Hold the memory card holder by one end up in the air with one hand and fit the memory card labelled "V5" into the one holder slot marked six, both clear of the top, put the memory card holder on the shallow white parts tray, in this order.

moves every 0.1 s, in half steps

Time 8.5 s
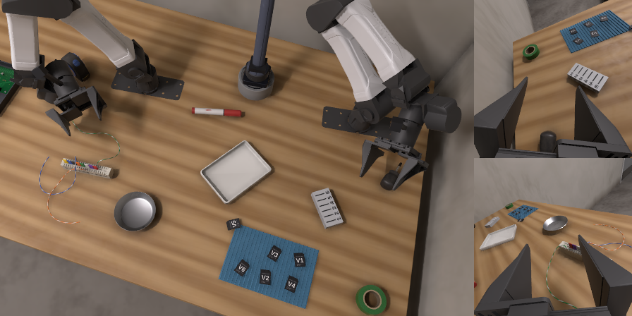C564 R412693360550516415414518452075 L582695330466553422427538557075

hold
R504502501499496504500 L500502500501502496500
R508504499496492510500 L500502502503504492500
R515506497495484517500 L498504502506506487500
R521508494492476525500 L496504501507510483500
R528508489487468536500 L494500499508514477500
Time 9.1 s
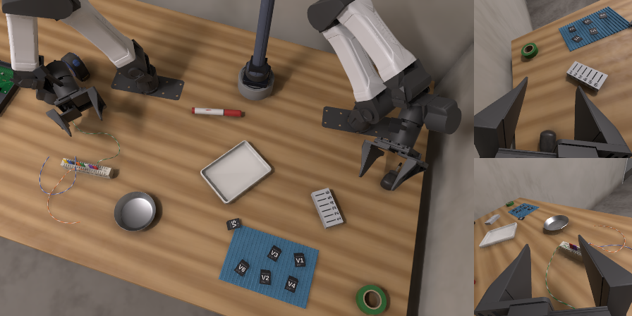C564 R414693360553517417415514449075 L581696330465555424430538560075

R535510486482460544467 L494498497509518471491
R544512483475452552500 L492498497510524465500
R550512482467444563500 L492498497511528459500
R556516479459434570500 L489500496512534455500
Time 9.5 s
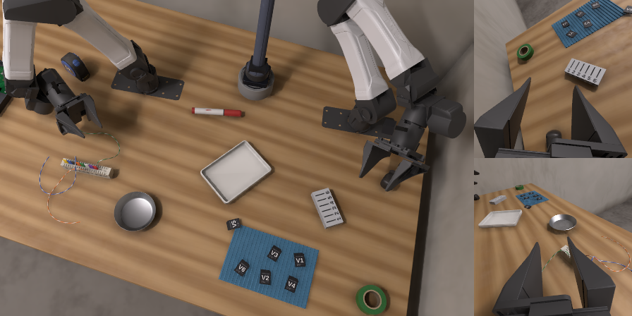C564 R419693357565521427427493432042 L579695330464562430441544568066

R559522478452426577500 L487500496513538451500
R563524477443418579500 L485502495513542448500
R563526475435414580500 L487502496514546446500
R563526475430410577500 L490504496514548446500
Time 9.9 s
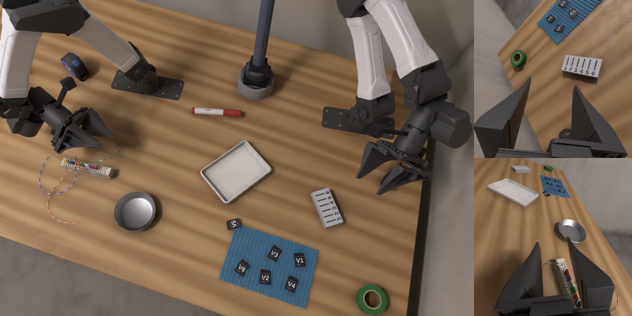C564 R428695352579531448463457418042 L576694328465572440466550580066

R561526474424408574500 L492504497514550446500
R558530470418406571500 L494506497512552445500
R553534465413404570500 L492508497511554447500
R552534458407402565500 L492510497509554447500
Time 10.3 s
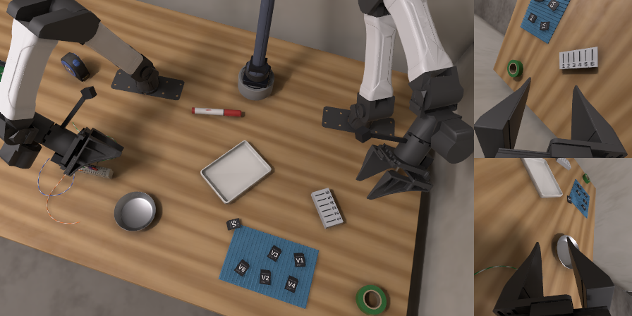C564 R438697347585544472516427434042 L573693326468582452497550587066

R551532454406402561500 L494512497509554447500
R551528450407400555500 L494512497509556449500
R552526446408400549500 L497512495507556448500
R557524441407398545500 L497514493507556450500
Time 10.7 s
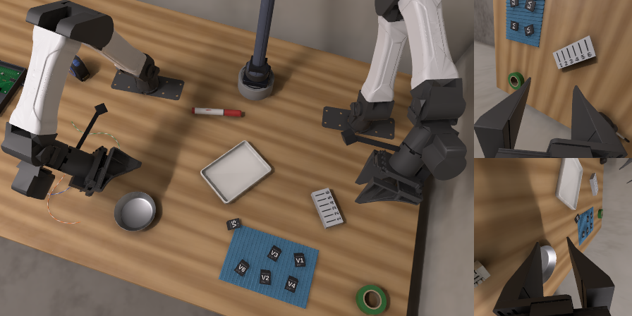C564 R448700341581557491556418485042 L570694325475589462530544585066

R564524434408398541500 L497516493507558450500
R573526430409398535500 L495520493506558452500
R582528425409398531500 L496522489506558452500
R589530422412402527500 L494526489506556456500
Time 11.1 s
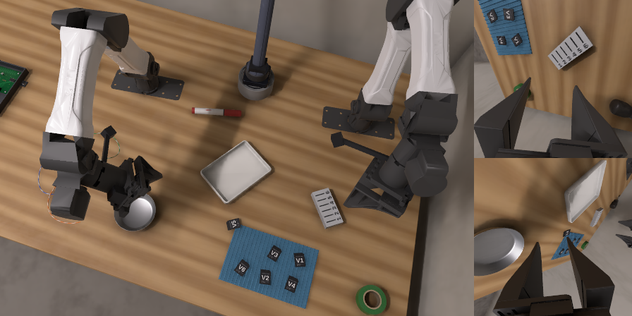C564 R460701332573568502560435546042 L567697323485594470559533574066

R593536423415406524500 L492528486505554458500
R594540425421410521500 L491528482503550460500
R596544430426416517500 L490528478498548463500
R595546433432422514500 L490526476498544467500
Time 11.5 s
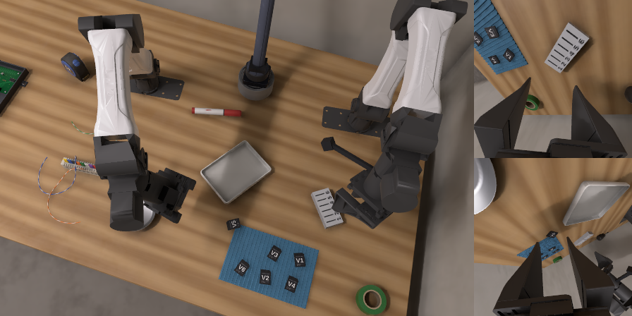C564 R476704325565575506535463586042 L564701322494597475580520557066

R596544440437430511500 L490526476497540471500
R593540447444436508500 L490524474496536475500
R588532452448444507500 L490520476496534477500
R581524457453450504500 L490518478496530479500
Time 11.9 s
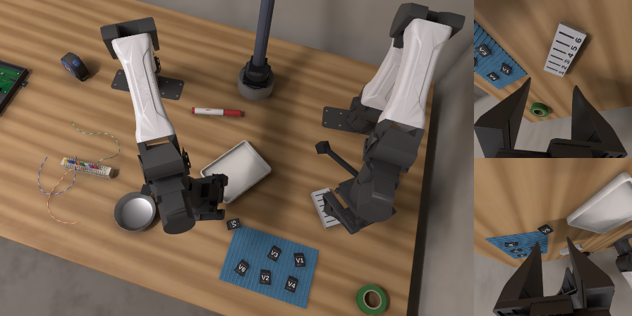C564 R490709320561579507506487599042 L562706321501597477590509543066

R572520462459456503500 L490514478497526481500
R563516466465464502500 L492510478497522485500
R554516471471470503500 L494508479496518487500
R543516475477478502500 L495506483495514491500
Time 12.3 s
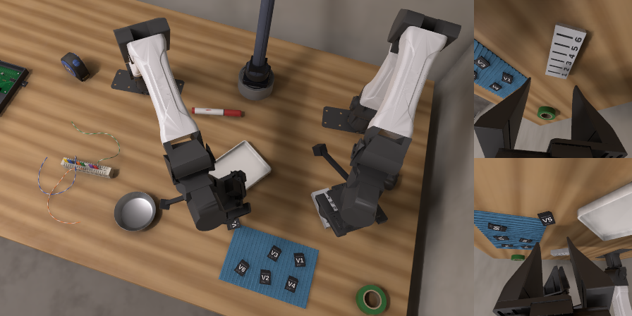C564 R500711318559580506487502599042 L561708320506597477594502533066

R532514479483484503500 L495504485497512493500
R522512481
hold
hold
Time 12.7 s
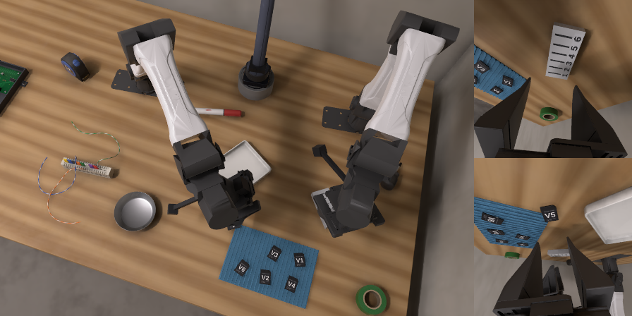C564 R504711317558581505481507598042 L561709320507597478596500530066

hold
R506508487496496501492 L498500486
R504514487498498498500 L507512483496500497500
R504520489503498494500 L518528479499496496500
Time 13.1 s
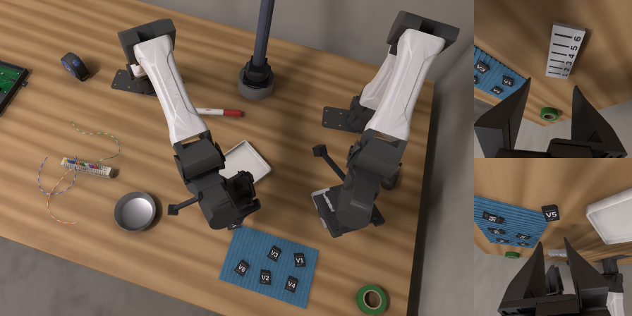C564 R504711317558581505481507598034 L561709319507597477596500529066

R501532492509498495500 L527546476499494494500
R503542494513498494500 L530562479503494492500
R503546494515498495500 L528570489
R501542496 L519566495
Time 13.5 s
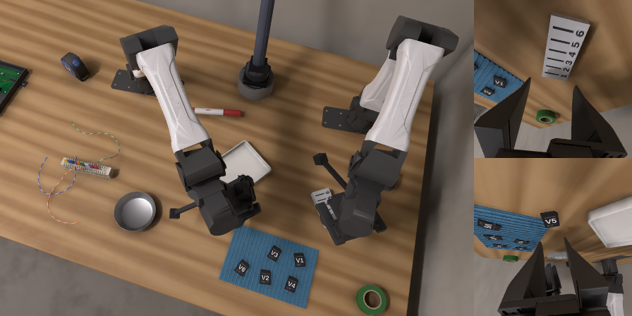C564 R504716316559580508481504598034 L564714317509597478595498533066

R501534496511500496500 L512556500503502496500
R503526496509498495500 L508544499501502496500
R503520494 L506534499
R503516494 L506528499501500496500
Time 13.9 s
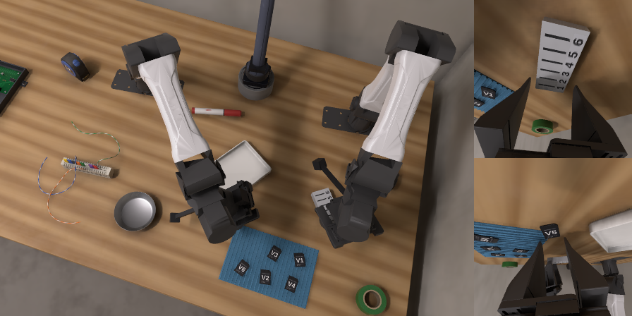C564 R504719316560580511481500598034 L564720317510597480595497532066

R501514496505500497500 L506522501
R500510498
hold
L506514503
